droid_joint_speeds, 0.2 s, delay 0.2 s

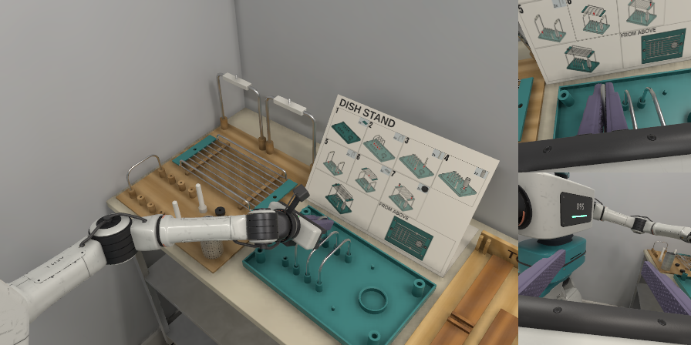R joints 28 54 -3 92 -31 106 -63, 340 -246 247, -34 94 -7, 94 34 -2, 128. L joints 78 24 -74 65 -146 63 58, 778 221 100, 76 15 -63, 20 -98 0, 6. Torso joints 294. Base. Camera 261 -365 990, 38 63 -68, 83 -56 -7

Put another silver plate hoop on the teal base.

[0.00, 0.00, 0.00, 0.00, 0.00, 0.00, 0.00, 0.00, -0.03, -0.01, -0.01, -0.03, -0.03, -0.04, 0.02, 1.00, 0.000, 0.000, 0.000, 0.00]
